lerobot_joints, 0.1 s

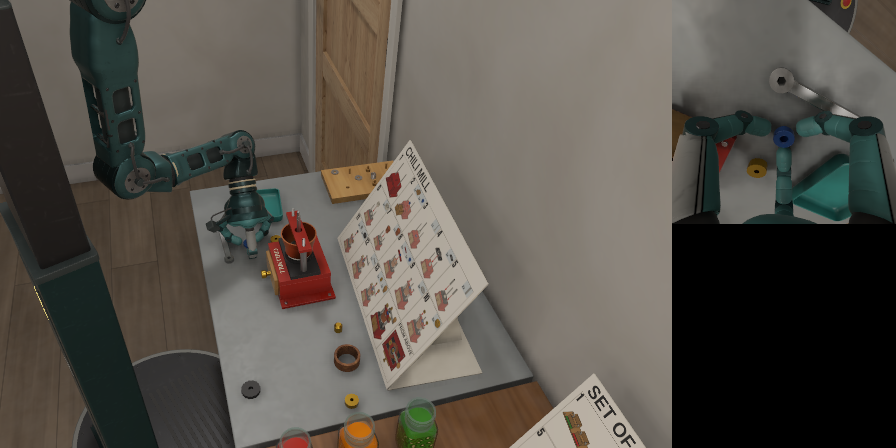R joints -9 -12 94 -35 -102 -62, 269 -31 2, 0 0 -100, 33 94 0, 33, tips 0 -25 137, 21 12 136, -21 12 137. Torso joints 830. Base. Camera -202 -985 1025, 45 59 -67, 81 -58 3
{"j1.pos": -9.4, "j2.pos": -12.4, "j3.pos": 94.4, "j4.pos": -35.0, "j5.pos": -101.7, "j6.pos": -62.3, "grip.pos": 22, "thumb_x.pos": 0.0, "thumb_y.pos": -24.9, "thumb_z.pos": 136.6, "index_x.pos": 20.9, "index_y.pos": 12.1, "index_z.pos": 136.2, "middle_x.pos": -21.5, "middle_y.pos": 12.4, "middle_z.pos": 136.7, "t1.pos": 829.8, "forward.pos": 0.0, "left.pos": 0.0, "turn_left.pos": 0.0}

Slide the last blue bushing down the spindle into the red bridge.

{"j1.pos": -9.4, "j2.pos": -12.4, "j3.pos": 94.4, "j4.pos": -35.0, "j5.pos": -101.7, "j6.pos": -62.3, "grip.pos": 15, "thumb_x.pos": 0.0, "thumb_y.pos": -18.9, "thumb_z.pos": 136.6, "index_x.pos": 17.0, "index_y.pos": 10.1, "index_z.pos": 136.2, "middle_x.pos": -16.5, "middle_y.pos": 9.4, "middle_z.pos": 136.7, "t1.pos": 829.8, "forward.pos": 0.1, "left.pos": 0.0, "turn_left.pos": 0.0}
